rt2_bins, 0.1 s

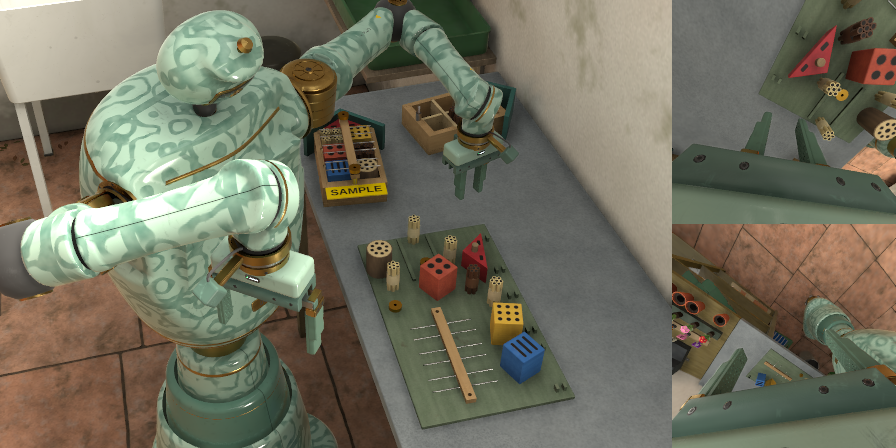R 440 -261 456, -1 0 -100, -96 -26 1, 110. L 294 453 134, 0 0 -100, -35 -94 0, 34. Base. Camera 968 -748 1262, -48 57 -67, 77 64 -2

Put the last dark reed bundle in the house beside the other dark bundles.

0 128 128 128 128 128 128 0 139 114 127 127 128 119 176 128 128 128
